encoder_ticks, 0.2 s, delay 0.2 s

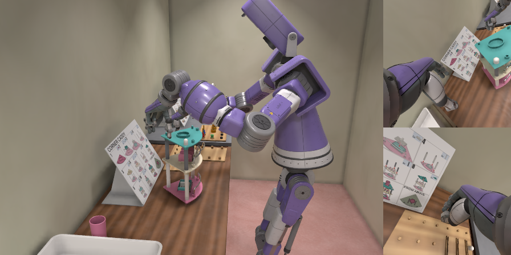R joints 42 36 -34 86 24 -70 39, 550 -273 948, 0 -1 -100, 97 -22 0, 9, tips 16 34 125, 23 58 125, 6 59 126, -10 41 57. L joints 60 61 -29 97 82 -82 -10, 475 316 1173, 0 0 -100, -83 56 0, 76, tips 15 -1 124, 24 -92 125, 7 -92 125, -10 -41 66. Torso joints 540. Base. Camera 202 1408 1566, 14 -94 -32, -99 -14 -1
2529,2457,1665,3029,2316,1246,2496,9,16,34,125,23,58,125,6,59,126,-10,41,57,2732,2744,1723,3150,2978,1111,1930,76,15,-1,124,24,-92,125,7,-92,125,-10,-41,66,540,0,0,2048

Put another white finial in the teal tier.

2595,2383,1625,3144,2326,1104,2484,0,16,50,120,22,51,123,6,50,122,-10,43,56,2731,2744,1723,3150,2978,1112,1930,77,15,-1,124,24,-92,125,7,-92,125,-10,-41,66,540,0,0,2048
